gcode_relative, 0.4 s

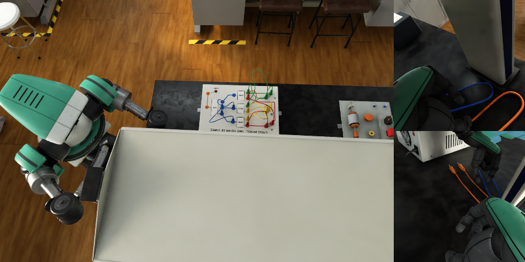R 388 79 76, 22 44 -87, 86 -51 -5, 19, tips 15 23 124, 15 70 125, 6 43 74, -10 40 66, -22 39 59. L 574 -49 33, -26 -1 -97, -7 100 1, 10, tips 15 -29 124, 15 -64 126, 6 -43 74, -10 -40 66, -22 -39 60. Base. Camera 910 -61 1396, -28 28 -92, 83 56 -8

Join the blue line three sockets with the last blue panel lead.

T1 G91 G1 X9.2 Y-1.7 Z-11.3 A0.2 B-2.7 C0.1 S18.9
T2 G91 G1 X2.8 Y-5.8 Z-0.3 A0.0 B0.0 C0.0 S10.0
